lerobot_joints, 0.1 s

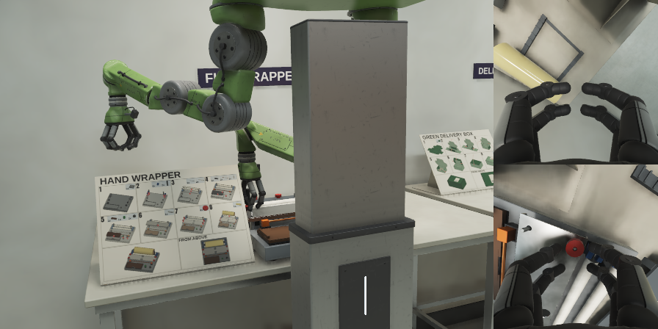R joints -47 1 24 86 124 143 149, 356 101 110, 0 0 -100, 93 37 0, 39, tips 19 -28 146, 18 27 146, -18 25 146, -18 -26 146. L joints 35 16 77 19 120 148 29, 497 493 311, 0 0 -100, -57 82 0, 14, tips 18 15 131, 18 -15 131, -18 -15 130, -18 15 131. Torso joints 847. Base. Camera -934 522 462, 94 -31 -15, -32 -95 -4
{"right_j1.pos": -47.3, "right_j2.pos": 0.6, "right_j3.pos": 24.1, "right_j4.pos": 86.0, "right_j5.pos": 123.8, "right_j6.pos": 142.9, "right_j7.pos": 149.3, "right_grip.pos": 31, "right_thumb_x.pos": 18.8, "right_thumb_y.pos": -28.2, "right_thumb_z.pos": 146.5, "right_index_x.pos": 18.4, "right_index_y.pos": 27.0, "right_index_z.pos": 146.4, "right_middle_x.pos": -18.4, "right_middle_y.pos": 25.4, "right_middle_z.pos": 145.9, "right_ring_x.pos": -18.4, "right_ring_y.pos": -25.7, "right_ring_z.pos": 145.7, "left_j1.pos": 35.2, "left_j2.pos": 16.4, "left_j3.pos": 77.4, "left_j4.pos": 18.9, "left_j5.pos": 119.7, "left_j6.pos": 148.0, "left_j7.pos": 29.1, "left_grip.pos": 11, "left_thumb_x.pos": 18.4, "left_thumb_y.pos": 15.0, "left_thumb_z.pos": 130.5, "left_index_x.pos": 18.4, "left_index_y.pos": -14.7, "left_index_z.pos": 130.5, "left_middle_x.pos": -18.4, "left_middle_y.pos": -14.6, "left_middle_z.pos": 130.4, "left_ring_x.pos": -18.4, "left_ring_y.pos": 15.2, "left_ring_z.pos": 130.6, "t1.pos": 847.5, "forward.pos": 0.0, "left.pos": 0.0, "turn_left.pos": 0.0}

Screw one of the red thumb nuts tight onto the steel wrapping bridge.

{"right_j1.pos": -47.2, "right_j2.pos": 0.7, "right_j3.pos": 25.8, "right_j4.pos": 83.6, "right_j5.pos": 124.7, "right_j6.pos": 141.9, "right_j7.pos": 134.9, "right_grip.pos": 31, "right_thumb_x.pos": 18.8, "right_thumb_y.pos": -28.0, "right_thumb_z.pos": 146.5, "right_index_x.pos": 18.4, "right_index_y.pos": 26.7, "right_index_z.pos": 147.0, "right_middle_x.pos": -18.4, "right_middle_y.pos": 27.1, "right_middle_z.pos": 146.2, "right_ring_x.pos": -18.4, "right_ring_y.pos": -27.0, "right_ring_z.pos": 146.6, "left_j1.pos": 35.2, "left_j2.pos": 16.4, "left_j3.pos": 77.4, "left_j4.pos": 18.9, "left_j5.pos": 119.7, "left_j6.pos": 148.0, "left_j7.pos": 29.1, "left_grip.pos": 11, "left_thumb_x.pos": 18.4, "left_thumb_y.pos": 15.3, "left_thumb_z.pos": 130.5, "left_index_x.pos": 18.4, "left_index_y.pos": -14.5, "left_index_z.pos": 130.4, "left_middle_x.pos": -18.4, "left_middle_y.pos": -14.7, "left_middle_z.pos": 130.3, "left_ring_x.pos": -18.4, "left_ring_y.pos": 15.3, "left_ring_z.pos": 130.5, "t1.pos": 847.5, "forward.pos": 0.0, "left.pos": 0.0, "turn_left.pos": 0.0}
